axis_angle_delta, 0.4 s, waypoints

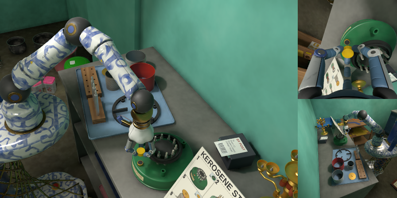R 473 -280 145, 0 0 -100, 98 21 0, 26, tips 0 -19 146, 19 11 147, -18 10 147. Base. Camera 284 -960 1052, 22 70 -68, 96 -26 4

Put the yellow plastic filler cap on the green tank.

position: -0.2 0.0 -2.0; gripper: 1.1; thumb: 0.0 0.9 -0.4; index: -1.0 -0.6 -0.4; middle: 1.3 -0.7 -0.6
base: 0.0 0.0 0.0
